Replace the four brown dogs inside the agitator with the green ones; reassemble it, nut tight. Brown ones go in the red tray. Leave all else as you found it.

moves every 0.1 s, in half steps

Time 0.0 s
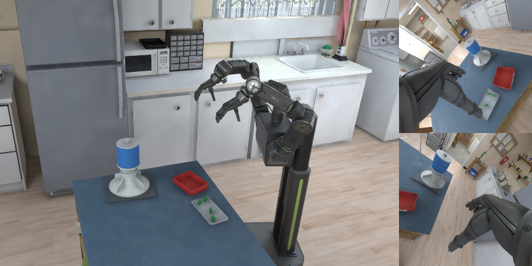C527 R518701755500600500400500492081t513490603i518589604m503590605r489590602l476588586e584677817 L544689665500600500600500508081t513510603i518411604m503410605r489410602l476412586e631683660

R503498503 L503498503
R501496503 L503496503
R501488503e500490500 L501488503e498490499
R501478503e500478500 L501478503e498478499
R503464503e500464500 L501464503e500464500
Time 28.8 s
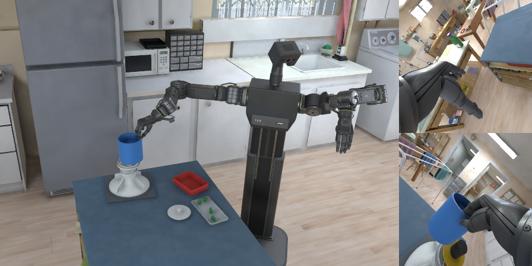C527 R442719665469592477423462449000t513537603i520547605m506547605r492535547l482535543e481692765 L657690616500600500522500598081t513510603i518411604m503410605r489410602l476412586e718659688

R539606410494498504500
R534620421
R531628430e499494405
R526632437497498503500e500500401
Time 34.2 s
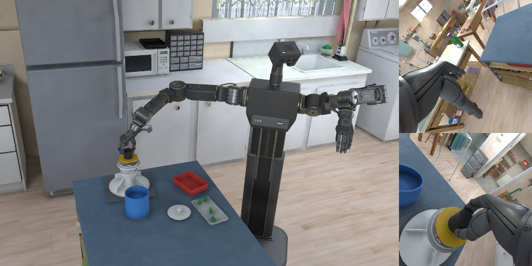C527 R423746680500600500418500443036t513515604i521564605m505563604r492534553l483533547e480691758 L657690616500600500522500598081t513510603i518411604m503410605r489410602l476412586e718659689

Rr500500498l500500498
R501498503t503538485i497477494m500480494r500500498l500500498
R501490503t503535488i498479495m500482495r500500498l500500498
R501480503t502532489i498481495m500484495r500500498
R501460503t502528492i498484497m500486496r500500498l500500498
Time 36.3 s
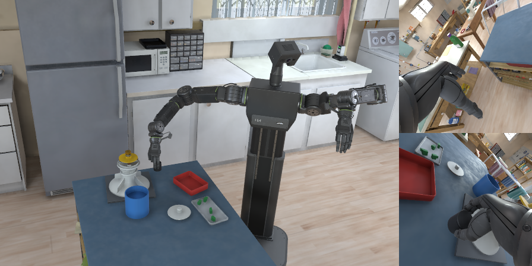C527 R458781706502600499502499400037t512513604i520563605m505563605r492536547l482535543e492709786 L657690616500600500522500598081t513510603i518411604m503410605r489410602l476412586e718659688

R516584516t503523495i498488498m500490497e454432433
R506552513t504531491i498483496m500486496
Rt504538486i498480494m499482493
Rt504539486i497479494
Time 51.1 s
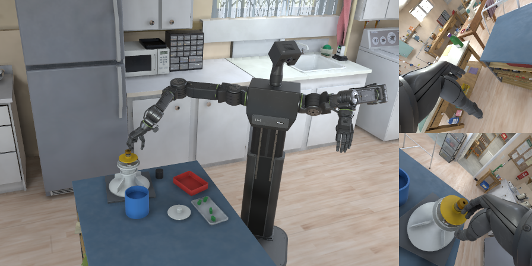C527 R432744688500600500403500476035t512513604i520562605m505559604r491534555l482533550e481690764 L657690617500600500522500598081t513510603i518411604m503410605r489410602l476412586e719659688

R466500487500534500500i500504500m500506501
R478498464500544500500i500504500
R487498450500550500500
R494498441500552500500i501503500
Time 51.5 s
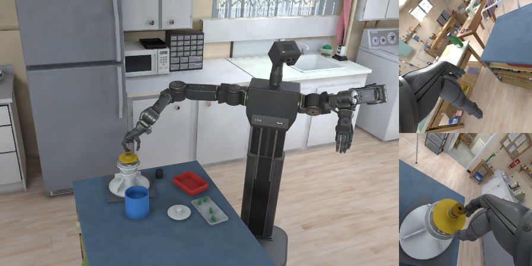C527 R427745685500600500400500495040t512513604i518566605m505565605r491534555l482533550e480692756 L657690616500600500522500598081t513510603i518411604m503410605r489410602l476412586e718659688

R497498436500550500500i502502500e499510392
R494496446499538502500i502498500e502504408
R489494463i501496500m501500500e504496436
R487494496i500497500m501496500
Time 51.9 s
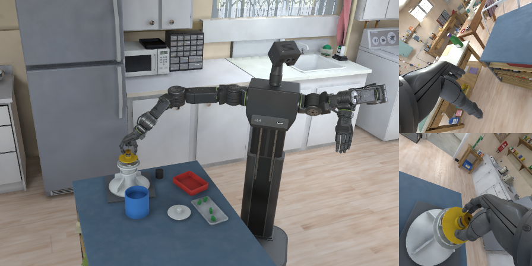C527 R425745677501600500401501517043t512513604i520568605m505569606r491534555l482533550e480693742 L657690616500600500522500598081t513510603i518411604m503410605r489410602l476412586e718659688

R487494527m501495500
R492496537m500498500
R495496528500500500500
R500498515m500501500
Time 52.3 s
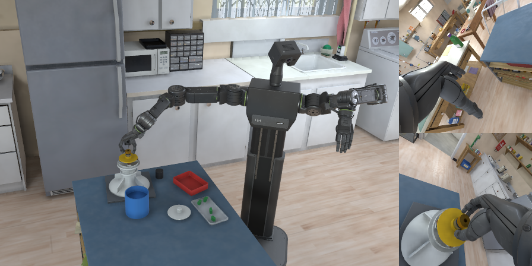C527 R423744680500600500402500518040t512513604i520566605m505565605r491534555l482533550e480692745 L657690617500600500522500598081t513510603i518411604m503410605r489410602l476412586e719659689

hold
hold
hold
R513496498
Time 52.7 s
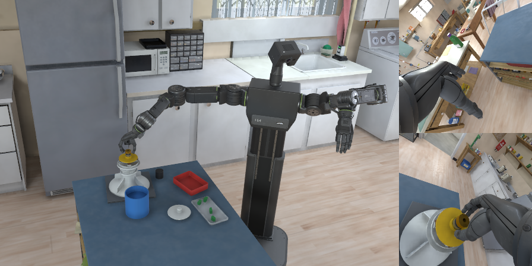C527 R423745680500600500402500518040t512513604i520566605m505566605r491534555l482533550e480692745 L657690616500600500522499598081t513510603i518411604m503410605r489410602l476412586e719659689

R525496495500498500500
R526496483500484500500
R525498474500468500500
R530498472500456500500
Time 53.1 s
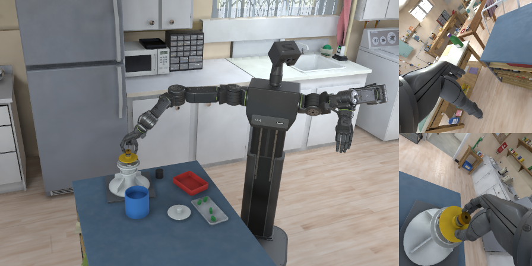C527 R426744679500600500401500513043t512513604i520567605m505570606r491534555l482533550e480692746 L657690616500600500522500598081t513510603i518411604m503410605r489410602l476412586e719659689

R540498475500450500500i499498500m500495499
R550496495500448500500m500492499
R553496517500448500500m500488498
R542496541498460499500m499485498
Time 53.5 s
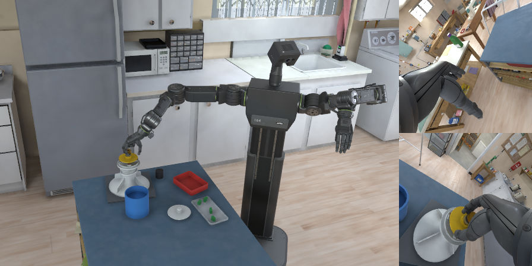C527 R432745675500600501401500486043t512513604i520565605m507571606r491534555l482533550e480692751 L657690616500600501522499598081t513510603i518411604m503410605r489410602l476412586e719659689

R523496558498476499500m498488498
R506498561498494499500
R494502557501508498500
R485504541501524498500m499501500
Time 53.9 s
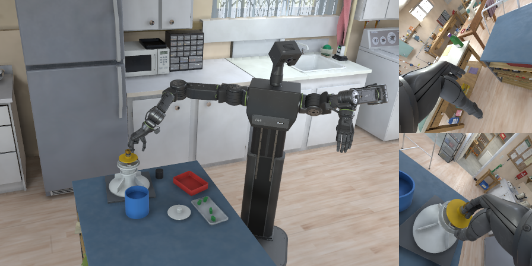C527 R434744684499600500403499478037t512513604i519565605m505559604r491534555l482533550e481691761 L657690617500600500522500598081t513510603i518411604m503410605r489410602l476412586e719659689

R482502530501536498500m500504501
R487500521500532500500i501502500m500506501
R491498516i501503500
R482498511
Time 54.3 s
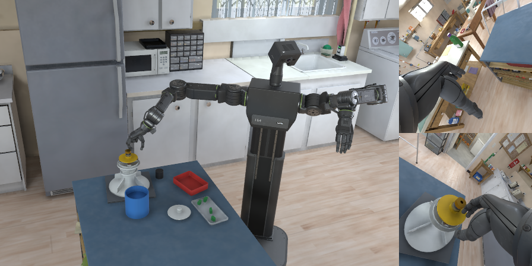C527 R432744687500600500400500493039t512513604i520565605m505564605r491534555l482533550e481691761 L657690616500600501522499598081t513510603i518411604m503410605r489410602l476412586e719659688

R469498505
R461498490
R460498475
R467498458500500500500i500499500
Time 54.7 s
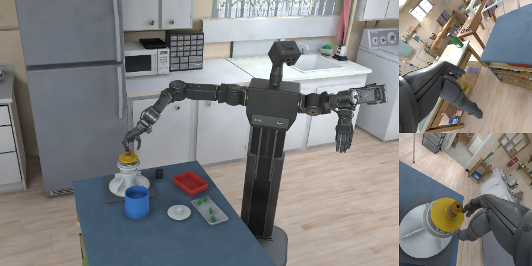C527 R427744687500600500400500494040t512513604i520566605m505565605r491534555l482533550e480691758 L657690616500600500522500598081t513510603i518411604m503410605r489410602l476412586e719659689

R475498452
R487498462
hold
hold
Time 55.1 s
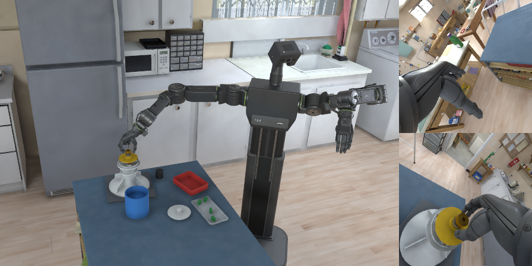C527 R424744680500600500400500494040t512513604i520565605m505565605r491534555l482533550e480692751 L657690616500600500522500598081t513510603i518411604m503410605r489410602l476412586e719659689

R500496500
hold
hold
Rt500503500i500497500m500498500
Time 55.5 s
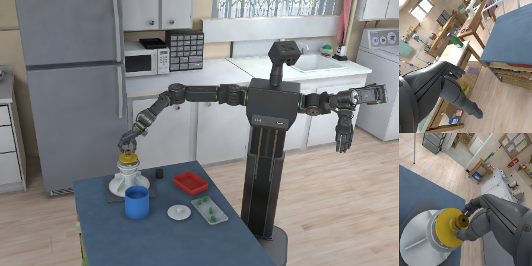C527 R423744680500600500400500494039t512513604i520565605m505565605r491534555l482533550e480692750 L657690616500600500522500598081t513510603i518411604m503410605r489410602l476412586e719659689

Rt500509500i500492500m500492500
R501498503t500502500i500499500m500499500
Rt501508499i499497500m500497500r500500499l500500499
Rt500503500i500496500m500497500r500500501l501500500
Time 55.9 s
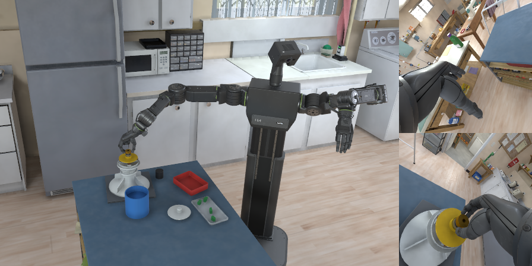C527 R423744680500600500400500494029t513519604i520561605m505561605r491534555l482533549e480692750 L657690616500600500522500598081t513510603i518411604m503410605r489410602l476412586e719659689

Rt500504500i500495500
Rt500498500i500495500m500496500r500500501l500500501
Rt500501500i500499500m501500500
Rt501509498i499496499m500498499r500500498l500500499
Rt502517496i499494498m500495498l501500498
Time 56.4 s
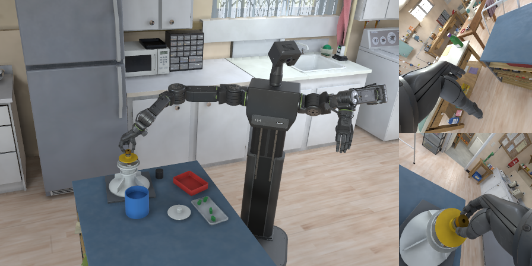C527 R423744680500600500400500494025t512520604i520557606m505558605r491534556l482533550e480692750 L657690616500600500522500598081t513510603i518411604m503410605r489410602l476412586e719659689

Rt502519495i499492498m500493498r500500497
R501496503t502517496m500493498l501500498
R501494503500498500500t502517495i499490497m500492497r500500498l500500498
R499494502500486500500r500500498l500500498
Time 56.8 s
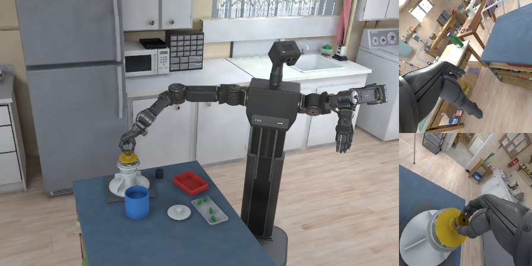C527 R423744680500600500400500494022t513522604i520558605m505557605r492534553l483533547e480692751 L657690616500600500522500598081t513510603i518411604m503410605r489410602l476412586e719659689

R501494503500472500500r500500498l500500498
R501494503500448500500
R501494503500426500500m499493498r500500498l500501498
R501494503500414500500
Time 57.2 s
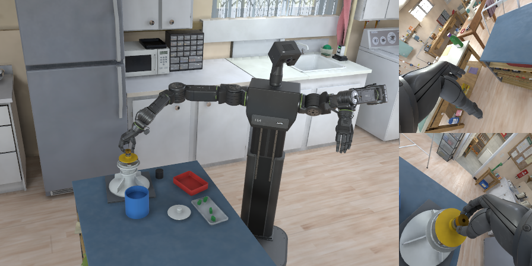C527 R423744680500600501404500473022t513522604i520557605m505557604r492534551l482533545e480692754 L657690616500600500522500598081t513510603i518411604m503410605r489410602l476412586e719659689

R501494503498408499500
R501494503497408501500r500501498l500501498
R501492503497408501500
R501492503497412501500
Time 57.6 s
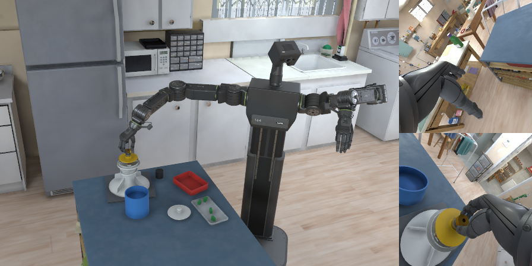C527 R423743680501600501423501436022t513522604i520557605m505557605r492534549l482535544e480691759 L657690616500600500522500598081t513510603i518411604m503410605r489410602l476412586e719659689

R501490503497418501500
R502486501497434501500r500501499
R502482501497454501500
R502484501
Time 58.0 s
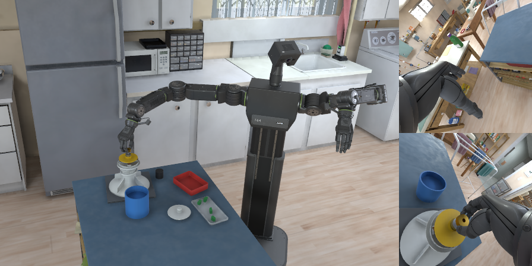C527 R423742680500600500457500410022t513522604i520557605m505557605r492535547l482535543e480691758 L657690616500600500522500598081t513510603i518411604m503410605r489410602l476412586e719659689

R502490501500486500500
R502494501
R504496501500498500500
hold
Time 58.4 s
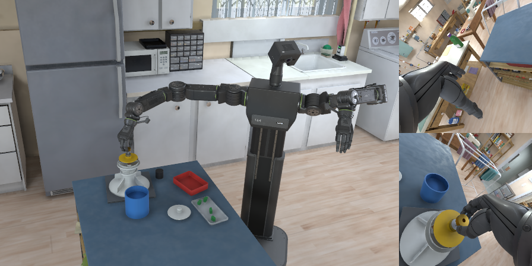C527 R423741680500600500463500407022t513522604i520557605m505557605r492535547l482535543e480691757 L657690616500600500522500598081t513510603i518411604m503410605r489410602l476412586e719659689

hold
hold
R513488504500494500500
R529486507501484503500
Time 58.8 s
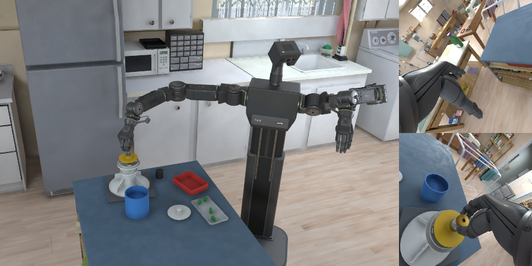C527 R424740680500600500463500407022t513522604i520557605m505557605r492535547l482535543e480691757 L657690616500600500522500598081t513510603i518411604m503410605r489410602l476412586e719659689

R565504512501466503500
R600536522503446505500
R624574525503434505500
R630604527501430504500
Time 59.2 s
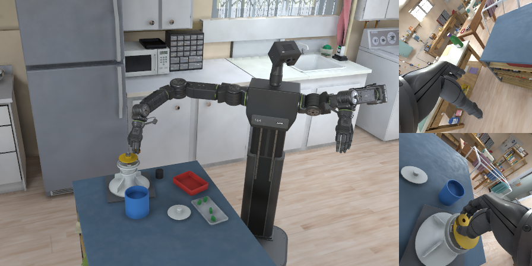C527 R435744682497600501484500401022t513522604i520557605m505557605r492535547l482535543e481690764 L657690616500600500522500598081t513510603i518411604m503410605r489410602l476412586e719659689

R620630526500436500500
R603648525501444498500
R588662522501454496500
R574670519501462496500
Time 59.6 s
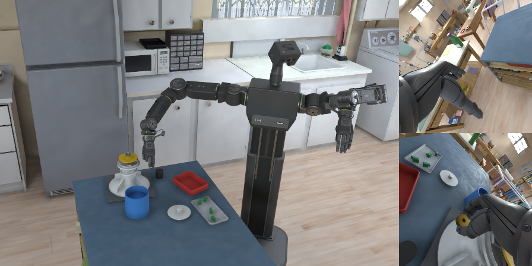C527 R453768685497600500518501402022t513522604i520557605m505557605r492535547l482535543e481691766 L657690616500600500522500598081t513510603i518411604m503410605r489410602l476412586e719659688

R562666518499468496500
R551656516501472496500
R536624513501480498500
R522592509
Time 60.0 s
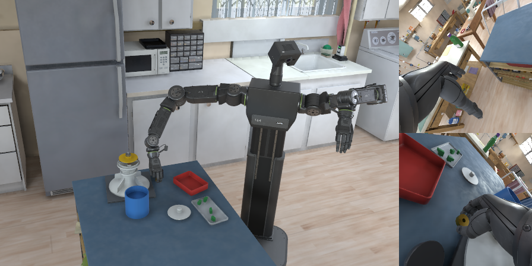C527 R460789687500600500531500405022t513522604i520557605m505557605r492535547l482535543e480698756 L657690616500600500522500598081t513510603i518411604m503410605r489410602l476412586e719659689

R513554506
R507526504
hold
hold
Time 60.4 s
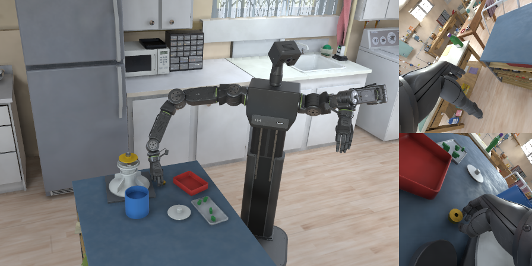C527 R461796688499600500533500406005t514533601i519551603m505551603r492535547l482535543e480701753 L657690616500600500522500598081t513510603i518411604m503410605r489410602l476412586e719659689

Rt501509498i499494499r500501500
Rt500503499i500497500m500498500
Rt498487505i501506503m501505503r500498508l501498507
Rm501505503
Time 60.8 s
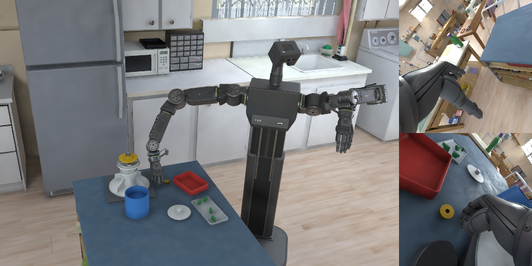C527 R461796688499600500533501406006t513532602i520551605m505552604r492534551l482533546e480701753 L657690616500600500522500598081t513510603i518411604m503410605r489410602l476412586e719659689

hold
Rt500495501i500502500
Rt500499500i500499500m500499500l500500501
R501488503t500495500i500505500m500504500
R499470502500502500500t500490500i500510500m500510500
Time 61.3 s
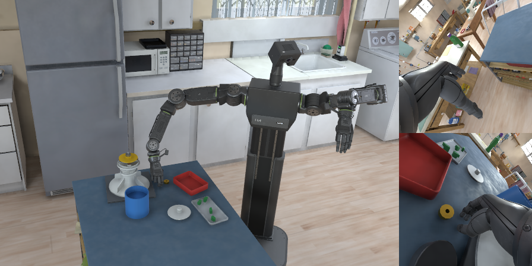C527 R461796688499600500533501406017t512524605i520554606m505554605r492534555l482533550e480701753 L657690616500600500522500598081t513510603i518411604m503410605r489410602l476412586e719659689

R492440499500512500500t500485500i500515500m500515500
R482406498500524500500t500482500i500517500m500518500
R470374495500540500500t500485500i500514500m500514500
R460354494500552500500
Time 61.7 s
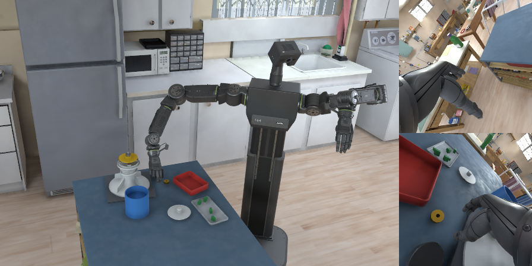C527 R459785687499600501524501403055t512506605i520573606m505574605r492534555l482533550e480695760 L657690616500600500522500598081t513510603i518411604m503410605r489410602l476412586e719659689

R451344490498562499500
R442340490499568497500
R434344489499576497500m500501500
R425348486498582499500
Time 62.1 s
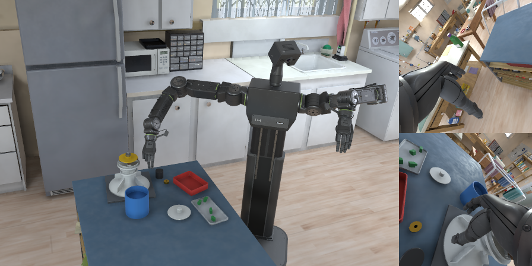C527 R451761686501600501491501400063t512501605i520577606m506577605r492534555l482533550e482688769 L657690616500600500522500598081t513510603i518411604m503410605r489410602l476412586e719659688

R414364485498588499500
R405384482497594501500
R400418483499594502500
R397454482499592502500
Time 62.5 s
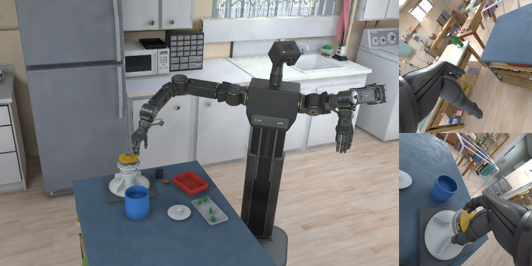C527 R437743683501600500448501415063t512501605i520577606m506577605r492534555l482533550e482687769 L657690616500600500522500598081t513510603i518411604m503410605r489410602l476412586e719659688

R407484483499580502500
R425506486499564502500
R451512490499542502500
R474510496501524503500
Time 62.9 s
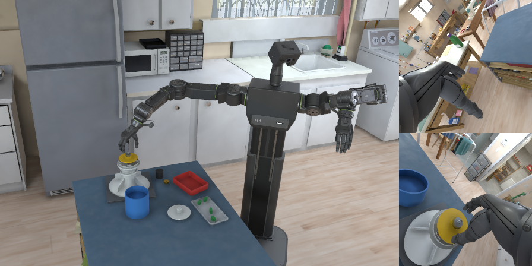C527 R424741680501600500420500440063t512501605i520577606m506577605r492534555l482533550e480690760 L657690616500600500522500598081t513510603i518411604m503410605r489410602l476412586e719659689

hold
R497502501
hold
hold
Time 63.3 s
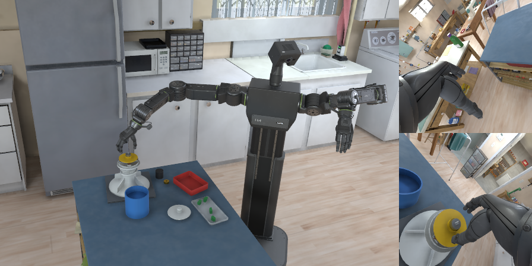C527 R423742680500600500418500443063t512501605i520577606m506577605r492534555l482533550e480691759 L657690616500600500522500598081t513510603i518411604m503410605r489410602l476412586e719659689

R502502501
R502514501t500505500i500495500m500494500
R501528503t500511500i500489500m500488500
R501540503t500511500i500489500m500488500
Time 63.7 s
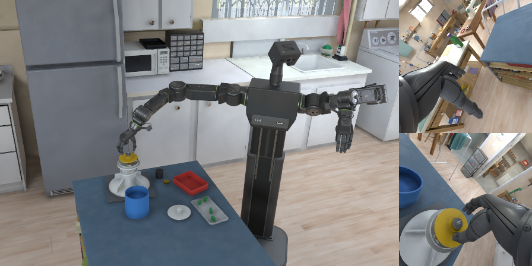C527 R423745680500600500418500443049t512508605i520569606m506569606r492534555l482533550e480691758 L657690616500600500522500598081t513510603i518411604m503410605r489410602l476412586e719659689

R501542503t500510500i500489500m500488500
R502536501t500510500i500488500m500488500
R502526501t500510500i500487500m500488500
Rt500510500i500494500m500494500
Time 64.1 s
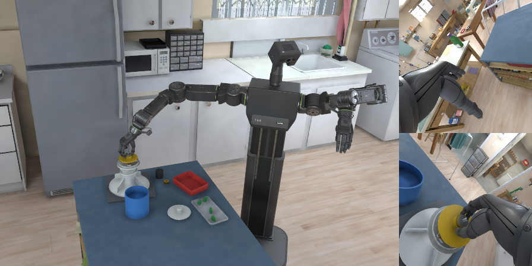C527 R423750680500600500418500443026t512518605i520557606m506556606r492534555l482533550e480693757 L657690616500600500522500598081t513510603i518411604m503410605r489410602l476412586e719659689

Rt500501499m500499499
Rt502507498i499496498m500497498r500500499l500500499
R503500503t502514496i498492497m499493497r500500498l500500498
R501484503t503518495i498490497m499492497r500500497
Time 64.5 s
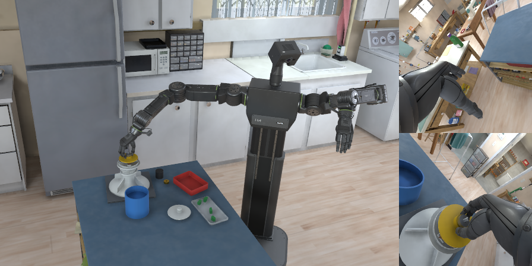C527 R423751680500600500418500443025t512519604i520556605m505555605r492534554l482533549e480693757 L657690616500600500522500598081t513510603i518411604m503410605r489410602l476412586e719659689

R501464503l501500498
R501442503t502518495i499490497m500492497r500500498l501500498
R508424501i499489497r500500498
R529406495r500500498l500500498
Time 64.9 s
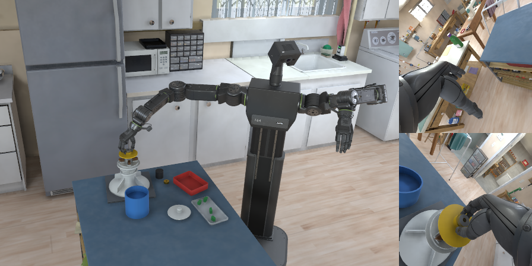C527 R423743680500600500418500443024t513519604i520557605m505555605r492534551l483533547e480691758 L657690616500600500522500598081t513510603i518411604m503410605r489410602l476412586e719659689

R555402484
R589436472r500500498l500500498
R615488463
R624550462
